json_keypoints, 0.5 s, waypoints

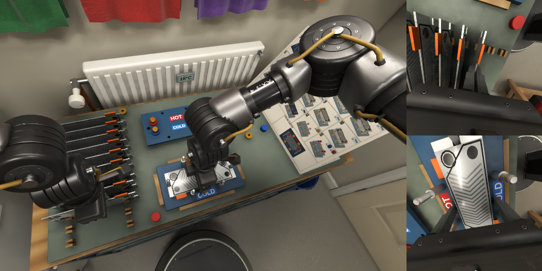R 419 -34 48, 0 1 -100, -100 1 0, 88. L 415 229 86, 0 0 -100, -100 1 0, 3. Base. Camera 267 73 638, 42 -25 -87, -32 -94 12
{"right": {"points": [418.2, -35.1, 167.9, 472.8, -35.1, 48.1, 364.5, -33.8, 47.7]}, "left": {"points": [415.2, 229.6, 206.0, 403.7, 229.6, 85.9, 426.9, 229.4, 86.0]}, "base": [0.0, 0.0, 0.000]}

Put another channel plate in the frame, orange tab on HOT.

{"right": {"points": [403.0, -37.6, 290.4, 473.4, -20.8, 180.5, 367.5, -35.6, 163.7]}, "left": {"points": [452.9, 221.6, 295.6, 405.4, 219.4, 185.0, 424.5, 219.9, 178.6]}, "base": [0.1, 0.0, 0.000]}
